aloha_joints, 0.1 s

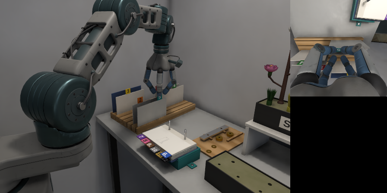R joints 18 -40 45 60 -10 74 -106, 670 160 155, -1 5 -100, -74 67 4, 24, tips 0 -22 157, 22 0 158, 0 22 157, -22 0 158. Torso joints 586. Base. Camera 103 -505 471, 55 75 -37, 80 -60 -2
[0.317, -0.702, 0.789, 1.051, -0.180, 1.287, -1.843, 0.15, 0.000, -0.022, 0.157, 0.022, 0.000, 0.158, 0.000, 0.022, 0.157, -0.022, 0.000, 0.158, 0.586, 0.000, 0.000, 0.000]

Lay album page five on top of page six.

[0.325, -0.762, 0.816, 1.064, -0.011, 1.261, -1.951, 0.15, 0.000, -0.022, 0.157, 0.022, 0.000, 0.158, 0.000, 0.022, 0.157, -0.021, 0.000, 0.158, 0.586, 0.000, 0.000, 0.000]
